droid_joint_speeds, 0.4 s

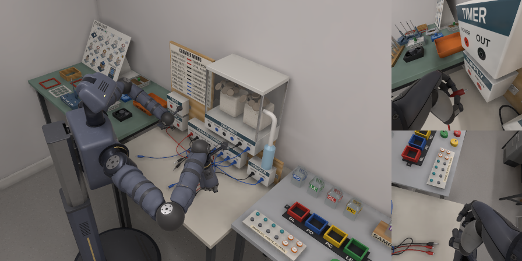R joints 119 81 -105 127 -90 97 -40, 411 -339 1059, 17 49 -85, 0 -87 -50, 9, tips 18 30 106, 18 64 108, 7 43 74, -10 40 66, -22 39 60. L joints 83 45 -112 101 -130 97 -4, 539 336 858, 40 9 -91, 23 -97 0, 0, tips 19 -36 106, 18 -58 107, 7 -45 62, -10 -43 56, -22 -42 50. Torso joints 701. Base. Camera -143 -1209 2133, 39 69 -61, 88 -48 1

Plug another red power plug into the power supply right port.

[0.00, 0.00, 0.00, 0.00, 0.00, 0.00, 0.00, 0.90, 0.000, 0.000, 0.000, 0.000, 0.000, 0.000, 0.000, 0.000, 0.000, 0.000, 0.000, 0.000, 0.000, 0.000, 0.000, -0.10, -0.09, 0.00, -0.34, 0.00, -0.16, -0.07, 1.00, -0.002, 0.004, 0.005, -0.001, -0.002, 0.002, 0.000, 0.000, 0.000, 0.000, 0.000, 0.000, 0.000, 0.000, 0.000, 0.000, 0.000, 0.000, 0.000]
